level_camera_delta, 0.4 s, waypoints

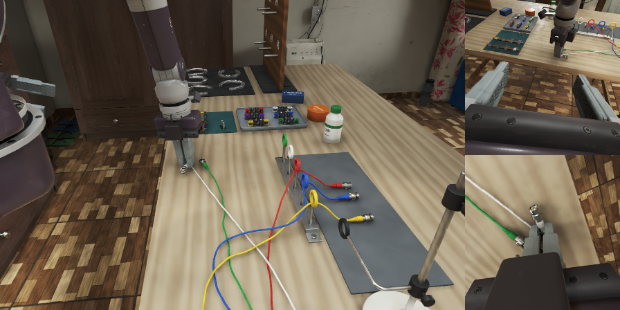R -116 410 668, 10 100 -2, -98 10 19, 8. L -411 249 662, 92 32 25, 22 11 -97, 94. Camera 423, -1 51 86, 100 1 0

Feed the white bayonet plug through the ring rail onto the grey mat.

R500498500501506501492 L500500500500500500500
